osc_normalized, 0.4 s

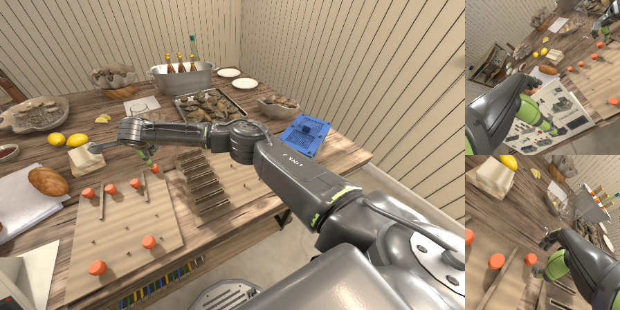R 618 68 86, 1 -2 -100, 100 4 1, 47, tips 15 16 124, 23 78 125, 6 78 126, -10 40 66, -22 39 59. L 354 414 323, 1 -1 -100, -100 0 -1, 96, tips 15 12 123, 21 -106 124, 4 -106 125, -13 -107 122, -28 -104 102. Base. Camera 96 -31 543, 64 -30 -71, -42 -91 0

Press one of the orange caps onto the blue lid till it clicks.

[0.005, 0.001, -0.045, 0.000, 0.000, 0.000, 0.00, 0.000, 0.000, 0.000, 0.000, 0.000, 0.000, 0.000, 0.000, 0.000, 0.000, 0.000, 0.000, 0.000, 0.000, 0.000, 0.000, 0.000, 0.000, 0.000, 0.000, 0.000, -1.00, 0.000, 0.000, 0.000, 0.000, 0.000, 0.000, 0.000, 0.000, 0.000, 0.000, 0.000, 0.000, 0.000, 0.000, 0.000, 0.000, 0.000, 0.000]
